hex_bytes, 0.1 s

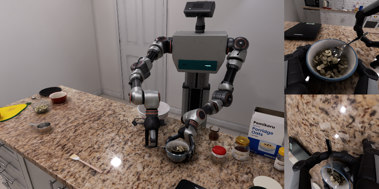R 29 629 816, -1 89 -45, -4 45 89, 4, tips 0 -14 129, 23 85 142, 0 8 130, -23 85 142. L 146 654 818, -54 35 -77, -82 0 58, 96, tips 0 58 145, 23 -60 146, 0 -56 147, -23 -47 147. Base. Camera 692, -1 40 92, 100 3 0

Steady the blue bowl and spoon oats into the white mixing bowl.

8207FD7F87FE7AC835FFF8008008008008008008008008008008008008008008008008008005B3800800800800800800800800800800800800800800800
